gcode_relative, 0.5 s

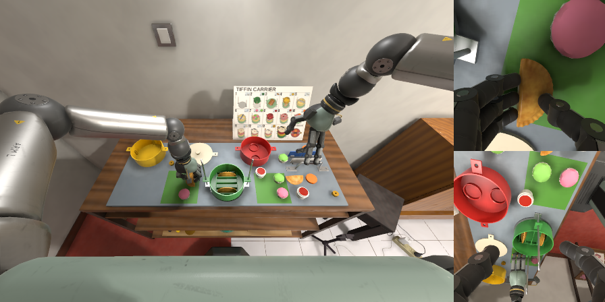R 504 -246 282, -3 38 -92, -97 -24 -7, 69, tips 0 -44 145, 23 102 129, 0 42 146, -23 102 129. L 487 173 38, 1 0 -100, -24 97 0, 20, tips 0 19 144, 23 -18 146, 0 -19 146, -23 -19 146. Base. Head 0 52. Camera 130 -1 700, 61 0 -79, 0 -100 0

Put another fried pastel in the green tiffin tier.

T1 G91 G1 X0.0 Y0.0 Z0.0 A0.0 B0.0 C0.0 S69.5
T2 G91 G1 X-3.8 Y0.0 Z0.0 A0.1 B-0.1 C4.3 S18.9
T2 M100 (thumb) 0.0 2.6 0.8
T2 M100 (index) 0.0 -2.0 0.6
T2 M100 (middle) 0.0 -1.3 0.4
T2 M100 (ring) 0.0 -1.6 0.4
